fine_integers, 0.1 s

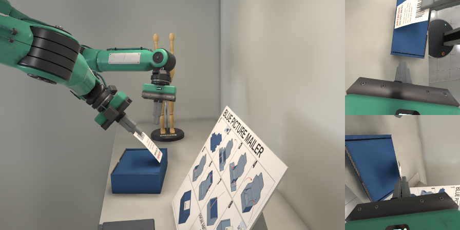R 581 115 928, 71 -6 -71, 70 -7 71, 0. L 632 264 920, -15 -33 -93, -99 13 11, 0. Base. Camera 686 -1003 1266, 0 97 -25, 100 -1 -3
58085,11463,92777,18290,16682,7037,2,63242,26390,91961,18649,-20889,2127,0,0,0,0

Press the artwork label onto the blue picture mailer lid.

56979,11426,90782,18285,16687,7042,32,63247,26184,91936,18657,-20894,2109,8,6,8,-1
